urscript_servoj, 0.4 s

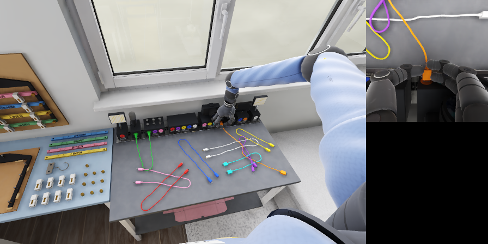R joints 79 43 -121 66 -53 14 32, 798 -464 49, -9 6 -99, 10 99 6, 9, tips 0 -18 159, 15 8 161, -15 18 160. Torso joints 891. Base. Head -16 49. Camera 131 38 960, 63 -21 -75, -28 -96 3
servoj([1.3762, 0.7559, -2.1130, 1.1508, -0.9210, 0.2505, 0.5665])
rq_move(241)
set_thumb([0.000, -0.018, 0.159])
set_index([0.015, 0.008, 0.161])
set_middle([-0.015, 0.018, 0.160])
set_torso([0.891])
set_base([0.000, 0.000, 0.0000])
set_head([-0.2839, 0.8511])

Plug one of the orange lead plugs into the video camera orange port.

servoj([1.3707, 0.7226, -2.1126, 1.0880, -0.9296, 0.2830, 0.5496])
rq_move(255)
set_thumb([0.000, 0.003, 0.145])
set_index([0.015, -0.010, 0.150])
set_middle([-0.015, 0.000, 0.150])
set_base([0.000, 0.000, -0.0007])
